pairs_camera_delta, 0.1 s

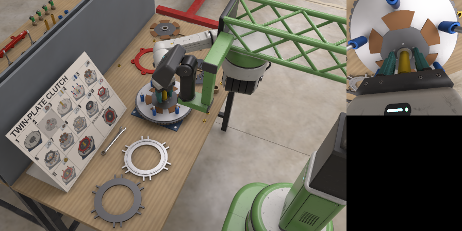R -42 -90 1579, 0 61 79, 80 -47 37, 50. Base. Camera 1250, 0 -62 -79

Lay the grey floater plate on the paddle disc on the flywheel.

position x=+0 y=-4 z=-5 rotation rx=+0.0 ry=+0.1 rz=+0.0
